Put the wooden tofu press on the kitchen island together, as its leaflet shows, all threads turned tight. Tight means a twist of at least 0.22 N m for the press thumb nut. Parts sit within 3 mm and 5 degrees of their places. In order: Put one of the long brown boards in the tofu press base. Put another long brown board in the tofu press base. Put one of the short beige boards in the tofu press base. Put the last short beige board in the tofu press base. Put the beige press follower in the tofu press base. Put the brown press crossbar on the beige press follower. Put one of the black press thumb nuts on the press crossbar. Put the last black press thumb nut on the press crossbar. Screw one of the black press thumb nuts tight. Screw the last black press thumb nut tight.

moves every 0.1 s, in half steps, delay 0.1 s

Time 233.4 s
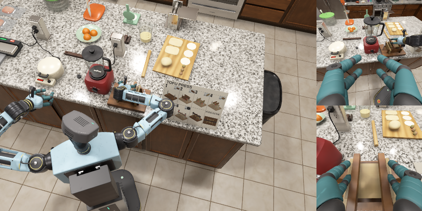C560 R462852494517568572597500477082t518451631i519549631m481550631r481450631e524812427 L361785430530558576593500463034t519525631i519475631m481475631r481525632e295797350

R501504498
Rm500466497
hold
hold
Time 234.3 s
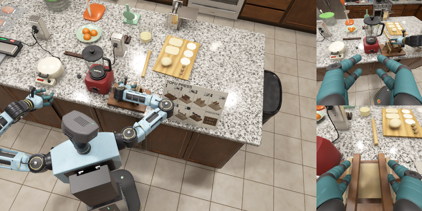C560 R462854495517568571597500477082t518451631i519549631m481550631r481450631e524812427 L361785430530558576593500463034t519525631i519475631m481475631r481525632e295797350

R499516497
R499518497
R499518497502500501500m500465496
R499512497
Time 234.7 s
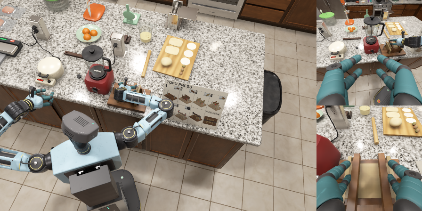C560 R462857495517568571597500477082t518451631i519549631m481550631r481450631e524813428 L361785430530558576593500463034t519525631i519475631m481475631r481525632e295797350

Rm500464496r500536496
hold
R501500498
hold
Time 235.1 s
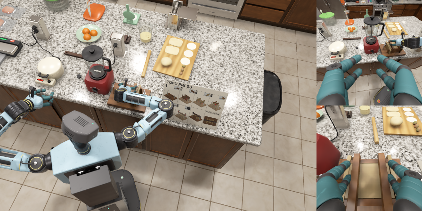C560 R462858495517568571597500477082t518451631i519549631m481550631r481450631e524813428 L361785430530557576593500463034t519525631i519475631m481475631r481525632e295797350

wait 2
Rt500488500i500512500m500475503r500525503
Rt500487500m500477504r500522504
Rm500479505r500520505
Rm500481504r500518504
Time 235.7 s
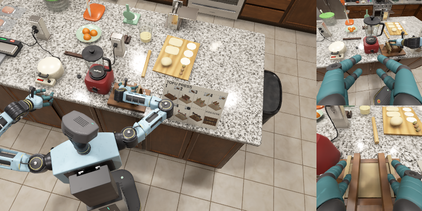C560 R462858494517568571597500477104t518439631i519560631m481550634r481450634e524813428 L361785430530557576593500463034t519525631i519475631m481475631r481525632e295797350

Ri500502500m500484503r500516503
R502504501m500486502r500514502
Rm500488501r500512501
Rm500490501r500510501
Rm500492500r500508500
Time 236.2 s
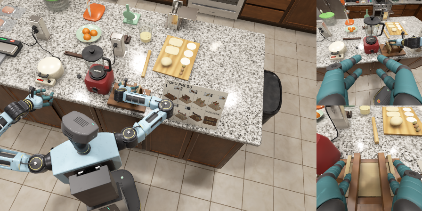C560 R462858494517568571597500477107t518438631i519562631m481551635r481449635e524813428 L361785430530557576593500463034t519525631i519475631m481475631r481525632e295797350

Rm500494500r500505500
Rm500495500r500503500
Rm500497500r500501500
Rm500499500r500500499
Rm500501499r500498499
Rm500503499r500497499
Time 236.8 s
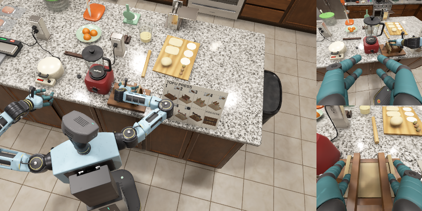C560 R462858495517568571597500477107t518438631i519562631m481552634r481447633e524813428 L361785430530557576593500463034t519525631i519475631m481475631r481525632e295797350

Rm500504499r500496499
Rm500507498r500493498
Rm500507498
Rr500495499
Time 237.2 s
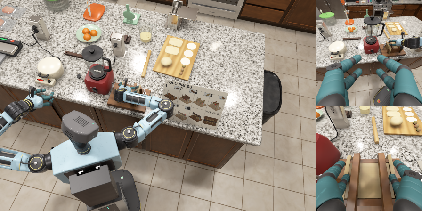C560 R462858495517568571597500477107t518438631i519562631m481557632r481442632e524813428 L361785430530558576593500463034t519525631i519475631m481475631r481525632e295797350

hold
Rm500502500
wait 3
R502500497
hold
hold
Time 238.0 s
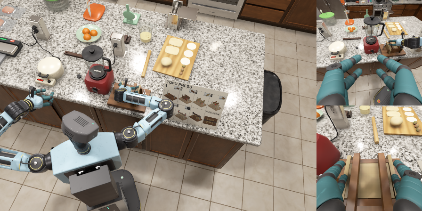C560 R462858495517568571597500477107t518438631i519562631m481562631r481439631e524813427 L361785430530558576593500463034t519525631i519475631m481475631r481525632e295797350

R501498498
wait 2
R501480498
R501462498
R501440498
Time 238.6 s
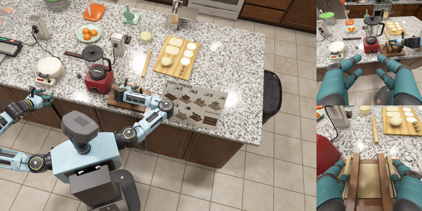C560 R463857495517568571597500477107t518438631i519562631m481562631r481439631e524813427 L361785430530558576593500463034t519525631i519475631m481475631r481525632e295797350

R499426497
R499420497
R499424497t500507500i500495500m500494500r500505500
R501436498t500513500i500489500m500488500r500511500
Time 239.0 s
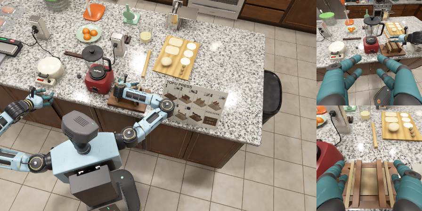C560 R463846495516568571597500477107t518438631i519562631m481562631r481439631e525811427 L361785430530557576593500463034t519525631i519475631m481475631r481525632e295797350

R500448500t500512500i500489500r500511500
R500466500t500512500i500489500m500489500r500511500
R501482498t500512500i500489500m500489500r500511500
Rt500512500i500489500m500489500r500511500
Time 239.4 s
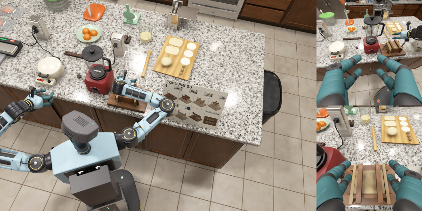C560 R462837495516568571597500477075t518456631i519548632m481547631r481453632e524808427 L361785430530557576593500464034t519525631i519475631m481475631r481525632e295797350

Rt500512500i500489500m500489500r500511500
Rt500512500i500489500m500489500r500511500
Rt500512500i500489500m500489500r500511500
Rt500505500i500489500m500488500r500511500
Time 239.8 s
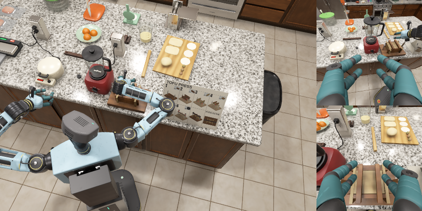C560 R463837495517568571597500477052t518469631i519537632m481536631r481464632e524808427 L361785430530558576593500463034t519525631i519475631m481475631r481525632e295797350

Rt500504500i500494500m500495500r500505500 B500503496
Rt500502500i500494500m500494500r500506500 B501507489
Rt500503500i500495499m500496499r500505499 B503512481
Rt500509498i500487497m500487497r500514497 B504517473
